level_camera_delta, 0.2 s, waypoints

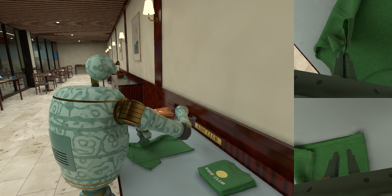R 263 575 1155, 17 98 13, 36 6 -93, 18. L -54 574 1108, -19 91 38, 61 41 -68, 2. Base. Camera 659, -1 23 97, 100 3 0

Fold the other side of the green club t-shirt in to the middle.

R500500500 L504521491508495500499 B500500500
